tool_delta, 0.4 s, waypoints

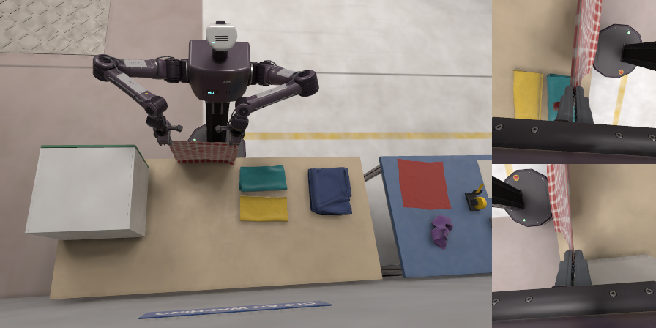R -233 1416 602, 15 99 -4, 4 -4 -100, 2. L 75 1415 613, -12 99 -5, -3 5 100, 2. Base. Camera 2686, 10 94 33, 99 -10 0

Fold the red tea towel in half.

R494529531505500501502 L497471531496498498498 B500500500
